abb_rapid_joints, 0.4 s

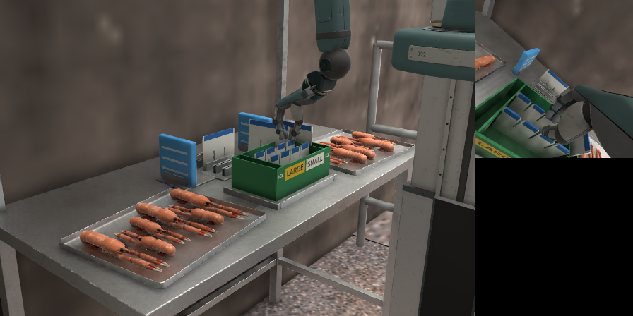R joints 92 56 132 -49 -1, 61 -414 149, -1 -6 -100, -2 -100 6, 14, tips 15 32 124, 24 61 125, 7 61 125. Torso joints 916. Base. Camera 1064 423 522, -66 -68 -32, -72 70 0
MoveAbsJ [91.9,56.4,131.9,-48.7,-0.8], vmax, fine, tool0;
g_MoveTo 14.3;
Set_thumb [15.3,31.9,124.4];
Set_index [24.1,61.2,125.2];
Set_middle [6.6,61.2,125.5];
Set_torso [916.4];
Set_base [0.0,0.0,0.0];

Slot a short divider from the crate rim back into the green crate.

MoveAbsJ [91.9,56.6,131.7,-48.6,-0.7], vmax, fine, tool0;
g_MoveTo 14.9;
Set_thumb [15.4,31.4,124.2];
Set_index [24.1,62.2,125.2];
Set_middle [6.6,61.1,125.5];
Set_base [97.7,-9.6,-11.7];
